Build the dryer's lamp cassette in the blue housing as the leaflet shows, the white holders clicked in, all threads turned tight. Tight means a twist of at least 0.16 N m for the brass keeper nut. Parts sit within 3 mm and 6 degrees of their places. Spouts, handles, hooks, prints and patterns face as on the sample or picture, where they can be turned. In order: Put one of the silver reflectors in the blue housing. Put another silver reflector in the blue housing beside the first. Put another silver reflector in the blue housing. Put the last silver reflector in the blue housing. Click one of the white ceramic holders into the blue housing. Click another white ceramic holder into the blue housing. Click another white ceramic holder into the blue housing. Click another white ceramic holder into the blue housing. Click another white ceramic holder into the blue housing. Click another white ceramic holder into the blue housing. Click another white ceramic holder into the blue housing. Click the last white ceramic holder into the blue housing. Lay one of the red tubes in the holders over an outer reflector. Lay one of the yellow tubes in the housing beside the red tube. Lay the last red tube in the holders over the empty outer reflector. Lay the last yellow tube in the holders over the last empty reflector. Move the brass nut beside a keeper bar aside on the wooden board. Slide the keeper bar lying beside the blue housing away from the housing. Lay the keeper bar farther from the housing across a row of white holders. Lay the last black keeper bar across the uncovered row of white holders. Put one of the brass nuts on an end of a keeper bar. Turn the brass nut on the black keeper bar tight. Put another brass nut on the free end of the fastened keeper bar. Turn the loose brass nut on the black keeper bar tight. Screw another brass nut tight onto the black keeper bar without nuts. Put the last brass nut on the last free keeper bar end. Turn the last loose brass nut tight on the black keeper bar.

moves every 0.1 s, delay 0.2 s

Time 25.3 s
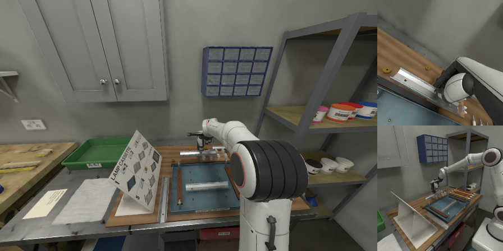C528 R526640423499600501498499600000t521556676i533573678m509574677r486560580l469560573e537544293 E495528

R511503448498499500500
R508511449498498500500
R507518455
R505525469
R502526484
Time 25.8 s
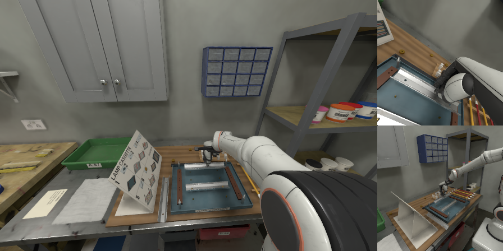C527 R533643395498600502495498600000t521556676i533573678m509574677r486560580l469560573e539538269 E495528

R501518494
hold
hold
R500499499
hold
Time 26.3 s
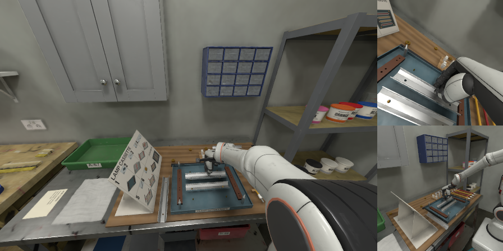C528 R533652389498600500495500600000t521556676i533573678m509574677r486560580l469560573e539538265 E495528

hold
hold
R500500500
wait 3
R501503500499499501500
R501508500499499502500
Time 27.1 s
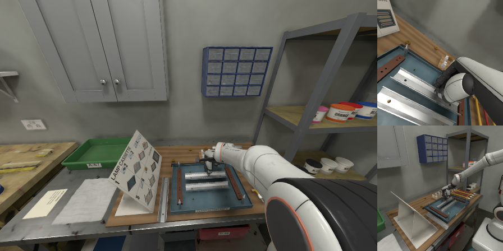C528 R533652389498600500495500600000t521556676i533573678m509574677r486560580l469560573e539538266 E495528

R501511500
R500511499500500501500
R500507499
hold
hold
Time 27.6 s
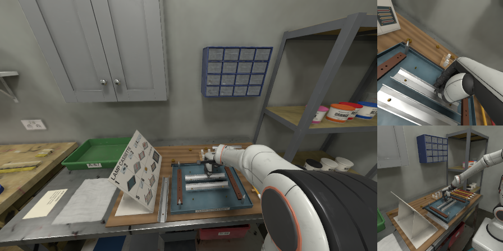C528 R533657389496600499494501600000t521556676i533573678m509574677r486560580l469560573e539538269 E495528

Rt502518493i498491496m499493496r500501500
R500499499t501506498i499497499m500498499
Rt500499500i500501500m500501500r500500499
Rt500499500i500501500m500501500r500499500
Rt500499500i500502500m500502500
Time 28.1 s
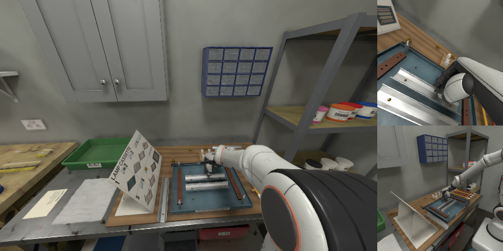C528 R533657389496600499494501600000t521555676i533574679m509574677r486560580l469560573e539538269 E495528

Rt500498500i500502500m500502500
Rt500495500i500507500m500507500r500500502l500499502
Rt500494500i500508500m500507500r500497504l500500504
Rt500497500r500498508l501497507
Ri500503500r500499506l502496506
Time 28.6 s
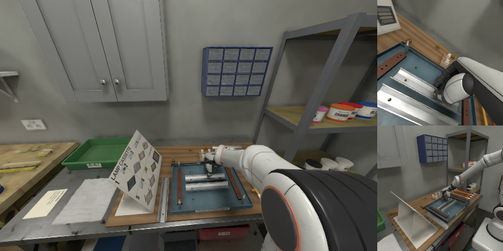C528 R533657389496600499494501600007t521551677i533579678m509580677r486559581l468559574e539538269 E495528

R501497500t500499500i500502500m500503501r500500504l501497506
R501486500t500497500i500504500m500504501r500500503l501498504
R503475503m500504500r500500503l500500503
R510470514r500500503l501500502
R519472527r500500503l500501502
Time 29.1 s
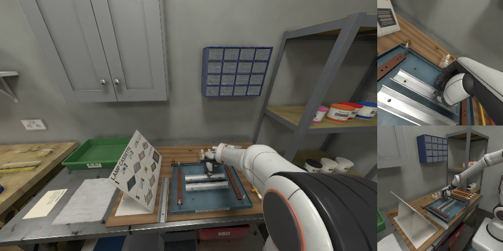C528 R533653389496600499494501600018t521547677i533586678m509586678r486557589l470555582e539538268 E495528

R525481536500500499500r500500503
R527489540
R528495541500501499500
R529498541
R528501541
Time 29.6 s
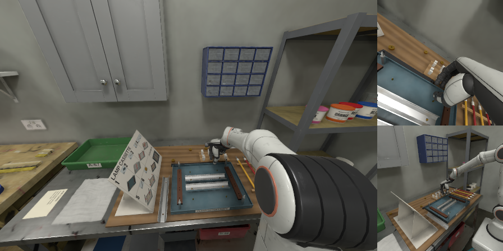C528 R545642407497600498494501600021t521546677i533587678m509588678r486557593l469556585e541539277 E495528

R528502542502501499500
R528502542
R529501541
R528501541502500499500
R529502542502501498500
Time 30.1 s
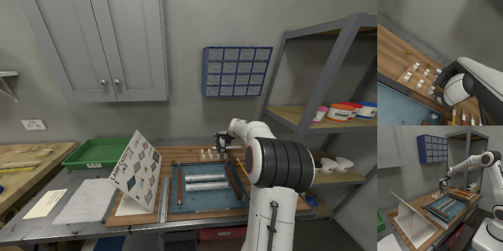C528 R561643430497600498495502600021t521546677i533587678m509588678r486557594l469556585e547547299 E495528

R528503541
R528503542
R527506541
R526510539502500499500
R519516529
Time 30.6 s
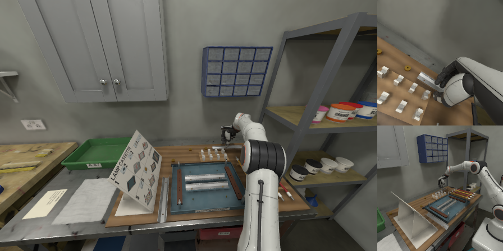C528 R577645453499600498496502600021t521546677i533587678m509588678r486557594l469556585e555563320 E495528

R512518518503501499500
R505511508
hold
hold
hold
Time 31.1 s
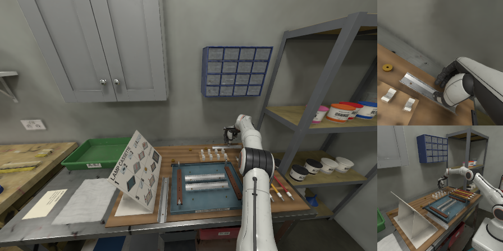C528 R584653464499600500496500600021t521546677i533587678m509588678r486557594l469556585e560580333 E495528

hold
hold
hold
R499499499
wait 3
R500506502t500505500i500494499m500495500
R501514504
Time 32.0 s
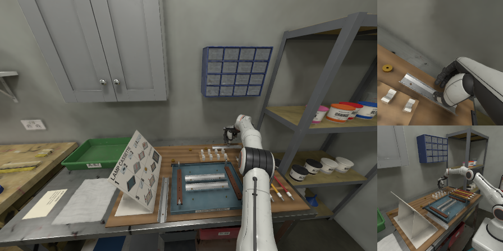C528 R584652464500600500497500600021t521546677i533587678m509588678r486557594l469556585e560579332 E495528

R501518503t500505500i500494500m500495500
R500514501500500500500t500505500i500496500m500495500
R500508500t500504500i500496500m500495500
Rt500505500i500495500m500495500
Rt500505500i500495500m500495500
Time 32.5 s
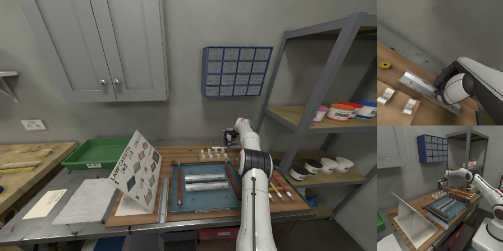C528 R584660466500600500496500600007t521552677i533580678m509581678r486557594l469556585e561583335 E495528

Rt500505500i500495500m500495500
Rt500505498i500498499m499498499l501500499
Rt501514494i498494497m499495496r500501496l501500496
Rt503523490i497491495m499491494r500500496
Rt503524491i497489496m499490495r500500496l501501496
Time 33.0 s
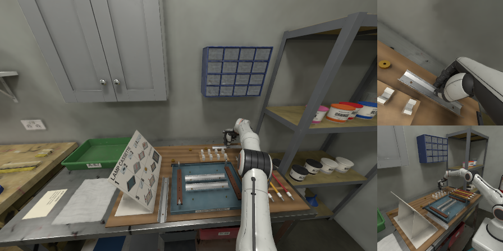C528 R584660466500600500496500600000t521556677i534576678m509576678r486557594l470556584e561583335 E495528

Rt503522491r500500496l501501496
Ri498489496m499490495r500500496
Rr500501496l500501497
Rt503522492r500501496l500501497
hold
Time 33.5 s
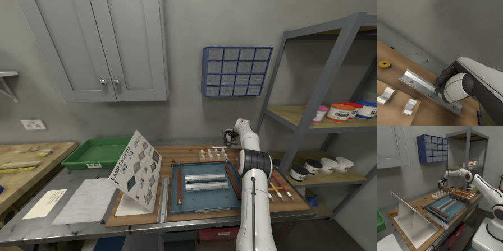C528 R584660466500600500496500600000t521558676i533575678m508576677r486557587l470557578e561583334 E495528

R500498498r499501496l500501497
hold
hold
Rr500502498l500501498
hold
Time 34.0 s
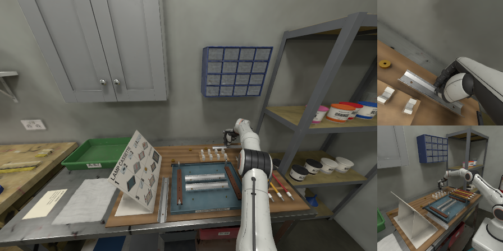C528 R584660466500600500496500600000t521558676i533575678m509576677r486559582l469558574e561583334 E495528

R498491498
R497479497
R490468493
R479463485
R469467478
R462476473499499500500
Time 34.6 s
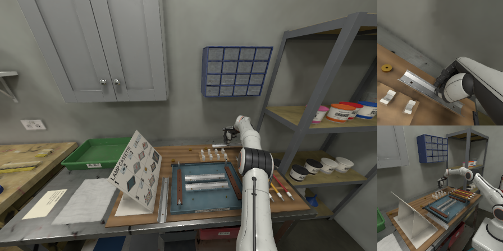C528 R582653464500600500497500600000t521558676i533575678m509576677r486560580l469559572e559579332 E495528

R458486470
R456491469
R456495469
R456499469499499501500
R457501469
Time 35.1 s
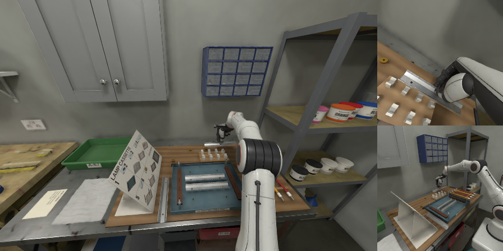C528 R560641449500600501496499600000t521558676i533575678m509576677r486560580l469559572e547556314 E495528

R458501468
R458501466499499500500
R460501465
R465502462499499501500
R470502458
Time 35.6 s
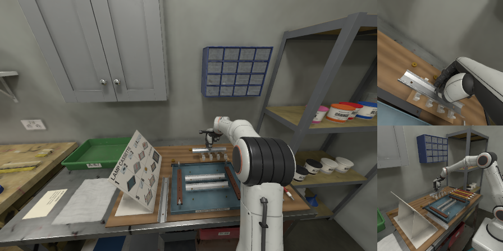C528 R536642432500600501495499600000t521558676i533575678m509576677r486560580l469559572e539546298 E495528

R481505454499499501500
R496509452
R505515459498499501500
R506520473
R504519486
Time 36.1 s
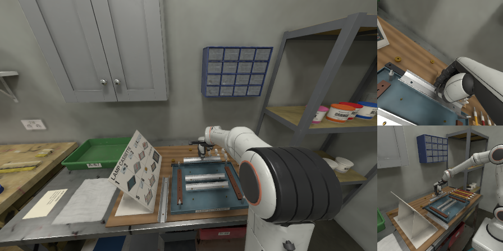C528 R526646408499600501494498600000t521558676i533575678m509576677r486560580l469559572e538540279 E495528

R502509495
hold
Rt502522491i498489495r499501499
hold
hold
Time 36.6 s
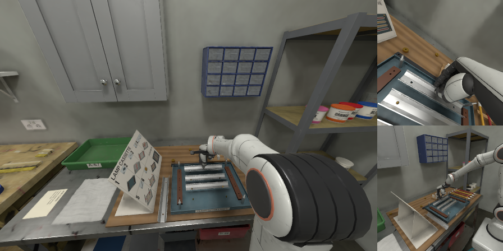C528 R527652403498600500493500600000t521558676i533575678m509576677r486560580l469559572e538539278 E495528

hold
R501500500
hold
hold
hold
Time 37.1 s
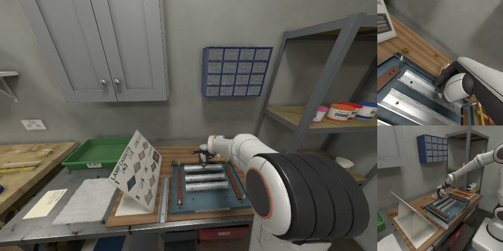C528 R527652403499600500493500600000t521558676i534575677m509576677r485561579l469560572e538540279 E495528

R501503499500500499500
R501508499500501498500
R500511499
R500511499
R501506499
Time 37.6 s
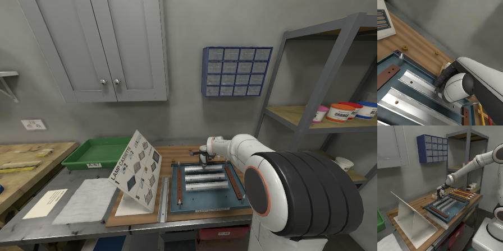C528 R527655403500600500494500600000t521558676i534575677m509576677r485561579l469560572e538540280 E495528

R501501500500500500500
hold
hold
R500498499t501516494i498491497m500493497
Rt500506498i499497499m500497499
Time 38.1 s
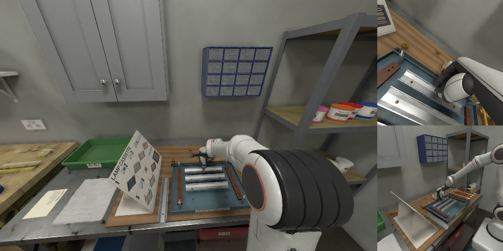C528 R527657403500600499494501600000t521558676i534575677m509576677r485561579l469560572e538540281 E495528

Rt500499500i500501500m500501500
Rt500499500i500502500
Rt500499500i500502500m500502500
Rt500498500i500502500m500502500
Rt500495500i500505500m500505500r500499502l500499502
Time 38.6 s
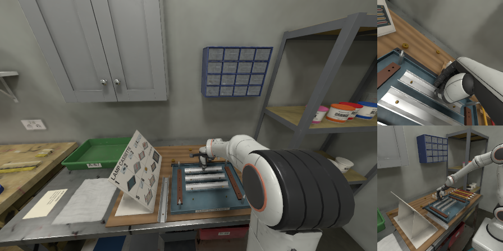C528 R527657403500600499494501600001t521555676i534577678m509577677r485561579l469560572e538540281 E495528

Ri500505500m500505500
Rr500497509l501497507
R500497499t500497500i500503500m500503500r500498506l501498504
R499486498500502500500t500495500i500505500m500505500l501498507
R496475495499504500500r500500503l501499506
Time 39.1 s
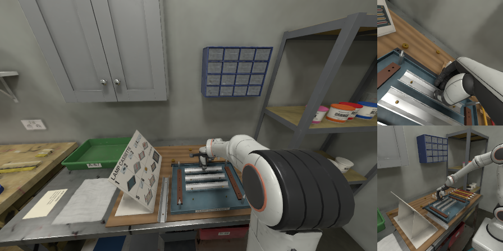C528 R527657403500600499494501600011t521550676i534582678m509583677r486558585l469557577e538540281 E495528

R489476490499508500500l501499506
R483486486498512500500r500500503l501500503
R478492484498515500500r500500503
R476495483498517500500r500500503
R474497481497518501500r500500503
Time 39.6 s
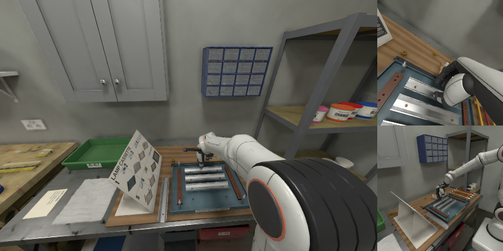C528 R522648398500600498509502600020t521546676i534587678m509588677r486558590l470556584e537539274 E495528

R475499480497518501500
R475501480497518501500
R474502480497519501500
R474502480497519501500
R474503480497518501500
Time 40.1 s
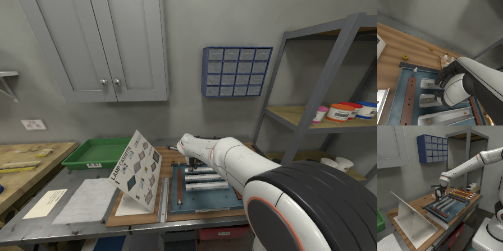C528 R508646388497600495543506590020t521546676i534587678m509588677r486558593l470556584e535538271 E495528

R474503479497518501500r500499500
R475502479497518502500
R475502480497518502500
R475503480496518502500
R475503479496518502500
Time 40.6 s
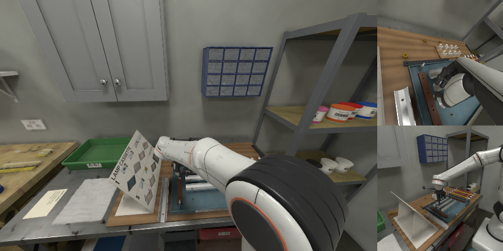C528 R494647378493600495572509569020t521546676i534587678m509588677r486557594l470556584e530539274 E495528

R475502479497519503500
R474502479498519503500
R474503479497518503500
R475503479497518503500
R476504479498518502500
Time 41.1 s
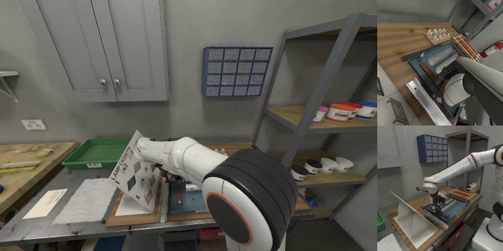C527 R478648366487599496593514535020t521546676i534587678m509588677r486557594l470556584e521542280 E495528

R477506480498517502500
R481509484498513503500
R489509489498509502500
R495505494
hold
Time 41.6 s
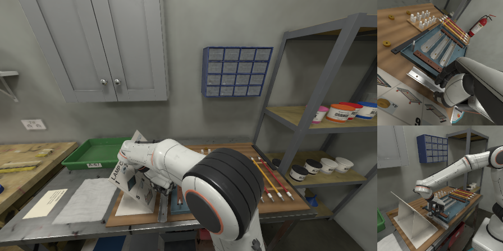C527 R467651358484599500598516509020t521546676i534587678m509588677r486557594l470556584e515544283 E495528

R501500499
hold
R501500500500500501500
R501500500t501501500i500499500m500499500
R502506500t501504500i500496500m500496500
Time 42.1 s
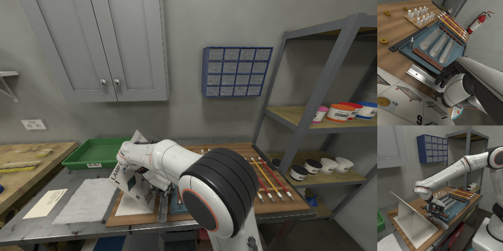C528 R466652357483599499598517507020t521546676i534587678m509588677r486557594l470556584e514544284 E495528

R503513501
R503516501i500496500m500496500
R502515501t500503500i500496500m500496500
R502509500t500503500i500496500m500496500
Ri500496500m500496500
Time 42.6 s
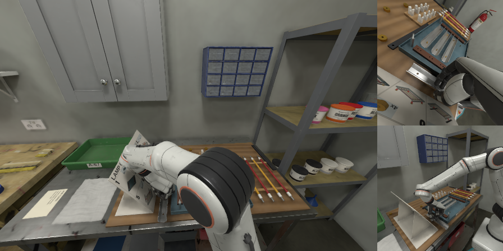C528 R467658358483598499598517507012t522550676i534583678m509583677r486557594l470556584e513545285 E495528

Rt499503500i500496500m500502500
R500500499t499503500i500496500
Rt500503500i499500500
Rt500504500i499501500
Rm500502501
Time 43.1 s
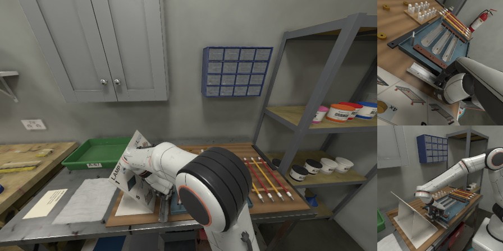C527 R467659358483598499598517507003t521554676i534578678m509580677r486557594l470556584e512545286 E495528

Rt500504500m500502501
Rt501504499i500497499m500499500r500500499
Rt501504498m500498499r500501497l500500498
R501499499t501504498i500495499m500496499l500500497
R499489498500497500500i499496499m500498500r500501497
R497476497500493500500l501500498
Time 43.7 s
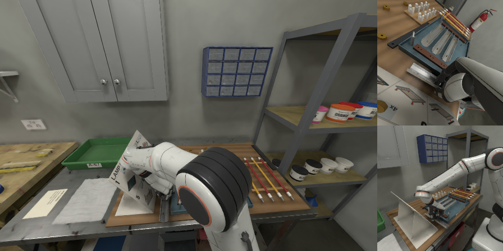C527 R467659358483598499598517507001t521557676i534578678m509581677r486557593l470556584e512545286 E495528

R500464496500488500500t500505499r500500498
R506458496500484500500t501506499i499496499m500497499r500500498l501501498
R512461495500482500500t501507498m500497498r500501498l500501498
R518469495500482500500t501508498i499495499m500495498r500501498
R522480496500482500500t501509497i499494498r500501498l500500498
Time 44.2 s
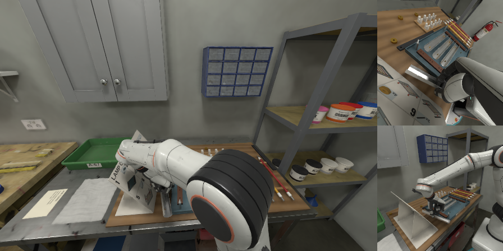C527 R467643356483598495594518528000t521558676i533577678m509580678r486558588l470556580e522541277 E495528

R525488496500483499500t501510497m499495498
R527494496500483499500t501512496i499493497r500500498
R528497497500483500500m499494497l501501499
R531501497501482500500t502513495i498492497r499501498
R533503497501482499500t502514495m500493497l500501499
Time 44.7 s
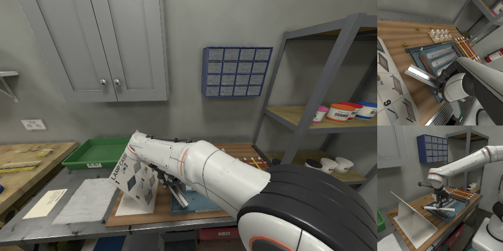C527 R479636354486598489581518555000t521558676i534576678m509579677r486559586l469557578e533538267 E495528

R533505497501483499500
R533507497501483499500t502516495i498491497m500492497r500501498l500500498
R532507497501483499500
R533507497501483499500t502518494i498490496m499492496r500501498
R534507497501482499500
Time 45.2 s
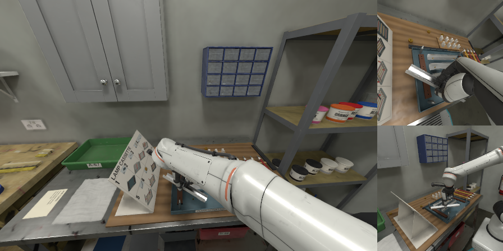C527 R498639352491598485555518582000t521559676i533576678m509579677r486560584l469558576e546539249 E495528

R534507497501482499500t503519492i498489495m499491495r500500498l501501499
R533507497501483499500t503520492
R533508497501483499500t503521492i497488496m499490495r500501498l500501498
R533509497501483499500t503522492
R533511497501483499500
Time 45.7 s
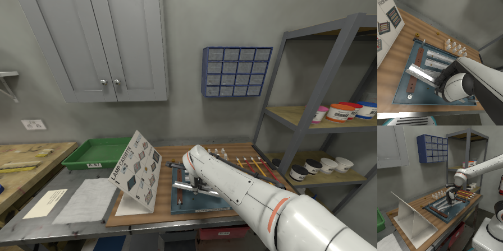C527 R514643350496598483527518595000t521559676i534576678m509579677r486560582l469559574e548541237 E495528

R529512498501485499500
R522513499501489499500
R513509499500494499500t503522491i497487494r500501499
R504502499500498499500
hold
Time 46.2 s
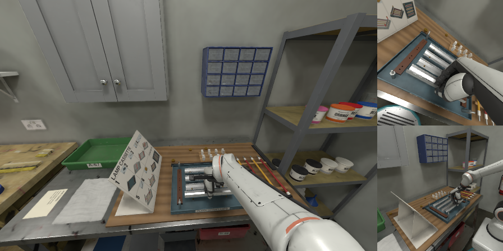C527 R530650349501599483499517599000t521559676i533576678m508579677r486561580l469559573e540543232 E495528

hold
hold
hold
R500500500
hold
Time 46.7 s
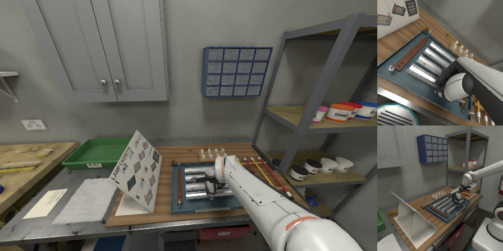C527 R531650349503598483497517598000t521559676i533576678m508579677r486562580l469559573e540543232 E495528

R500500500
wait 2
R500501501500501498500
R499503502499502496500
R499505501499502497500
R499507500
R500509500
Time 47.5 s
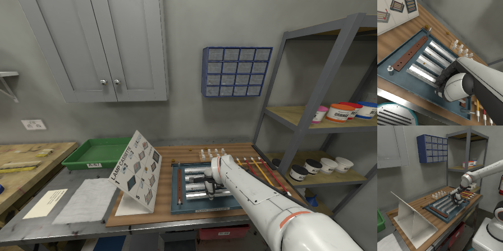C527 R531652349506598482500518598000t521559676i533576678m508579677r486562580l469559573e541542233 E495528

R500509500
R501507499
hold
R500502499500501500500
hold
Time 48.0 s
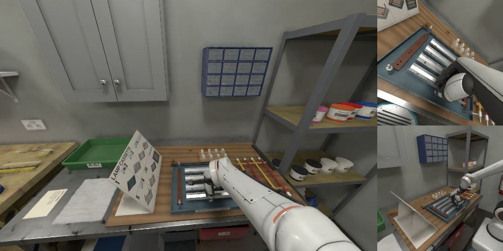C527 R530655350506598482500518598000t521558676i533576678m508578676r486562580l469559573e541541236 E495528

hold
Rt502517494i498491497m500493497
R501502499t501506498i499497499m500497499
Rt500499500i500501500m500501500
Rt500499500i500501500m500502500
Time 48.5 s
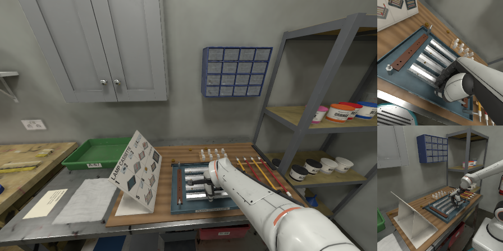C527 R530655350507598483501517599000t521558676i533576678m508578676r486562580l469559573e541542235 E495528

Rt500499500i500502500m500503500
Rt500498500i500503500m500503501
Rt500494500i500505500m500506501r500499502l500499502
Ri500506500m500508502r500500505l500500504
Ri501506500m501509502r500499506l501498504
Ri501503500m501505501r500495506l501498508
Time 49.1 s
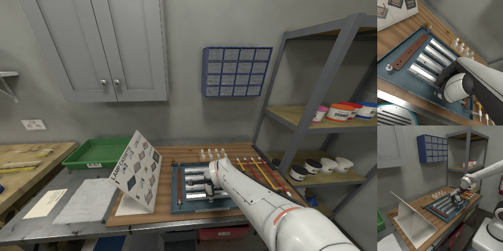C527 R530655350506598483501517598005t521554677i533580678m508581676r486561580l469559573e541541235 E495528

Ri501500500m501501500r500496506l501498506
Rt500499500r500498505l500500504
Ri500499500m500499500r500501505l501500502
Rr500500503l501500502
Rm500500501r500500503
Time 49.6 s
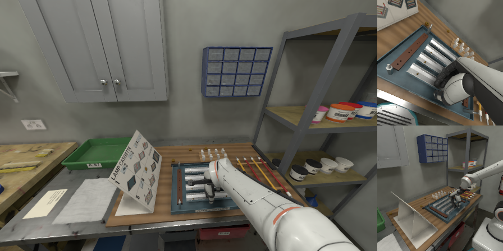C527 R531655349506598482501518598014t521550677i534584678m509588678r486557590l469556582e541541235 E495528

R500498501t500496500i500503500m500504501l500499501
R502488503500501500500t500491500i500509500m500511500l500499501
R504478508500503500500t500491500i500509500m500513500
R510478521501509500500m500506500
R515485534502516501500m500498500
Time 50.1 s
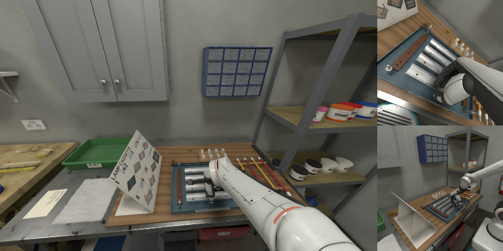C527 R531653350506598482502518598022t521546677i534587678m509591678r486557594l469556584e541542235 E495528

R518490541502518501500m500495500
R519491542502519500500
R519492542502519499500
R518493541503518499500
R519493542504518499500
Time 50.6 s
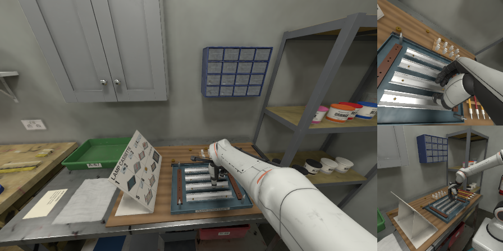C527 R538645368500599484528515595033t521540677i534593678m509594678r486557594l469555585e539538249 E495528

R518492541503518499500
R518492542503519499500
R518492542503519498500
R518493541503519498500
R518493540503518498500
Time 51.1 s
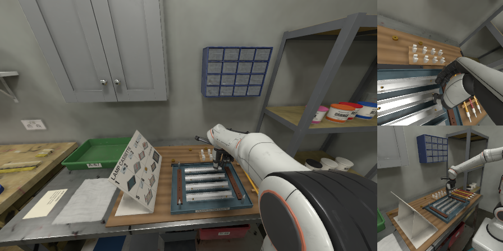C528 R548640391496599489560512579032t521540677i534593678m509594678r486557594l469555585e538538271 E495528

R518494541503518498500
R518495541503519498500
R518497541502519498500
R517498541502518498500
R517501541502518497500
